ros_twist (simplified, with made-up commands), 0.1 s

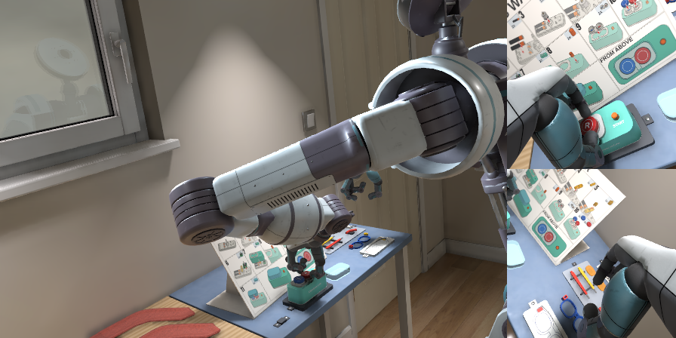R 505 -281 180, 0 0 -100, 86 50 0, 21, tips 24 29 133, 25 86 135, 9 54 92. L 483 98 66, 2 3 -100, -100 -7 -3, 13, tips 24 -35 132, 26 -81 134, 9 -55 89. Base. Camera -361 1078 740, 69 -68 -24, -72 -68 -14

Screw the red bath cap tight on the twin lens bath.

right_twist: {linear: {x: 0.000, y: 0.000, z: 0.000}, angular: {x: 0.00, y: 0.00, z: 0.00}}
right_gripper: {position: 0.020}
right_thumb: {thumb_x: 0.000, thumb_y: 0.000, thumb_z: 0.000}
right_index: {index_x: 0.000, index_y: 0.000, index_z: 0.000}
right_middle: {middle_x: 0.000, middle_y: 0.000, middle_z: 0.000}
left_twist: {linear: {x: 0.001, y: 0.004, z: 0.001}, angular: {x: 0.10, y: 0.02, z: -1.97}}
left_gripper: {position: 0.000}
left_thumb: {thumb_x: 0.000, thumb_y: 0.000, thumb_z: 0.000}
left_index: {index_x: 0.000, index_y: 0.000, index_z: 0.000}
left_middle: {middle_x: 0.000, middle_y: 0.000, middle_z: 0.000}
cmd_vel: {linear: {x: 0.000, y: 0.000}, angular: {z: 0.00}}
